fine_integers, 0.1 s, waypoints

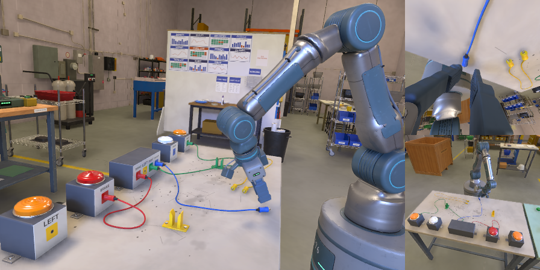R 386 34 65, -41 -37 -84, 23 -93 30, 23. Base. Camera 546 781 384, 3 -98 -22, -100 -5 7
38555,3363,6492,27087,2180,-6484,2281,0,0,0

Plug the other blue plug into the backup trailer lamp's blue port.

38238,3574,6201,26999,2642,-6395,2281,26,-5,-7
